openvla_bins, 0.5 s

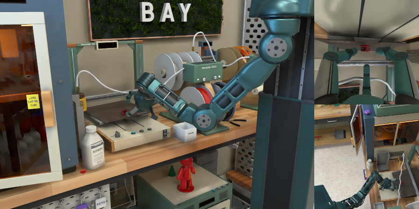R -116 17 1334, -57 36 74, -82 -26 -51, 54, tips 0 -35 153, 31 18 152, -31 18 153. Camera 1327, -2 -96 -27

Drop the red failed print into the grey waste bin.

123 129 141 130 133 137 94 128 128 128 128 128 128 128 128 128
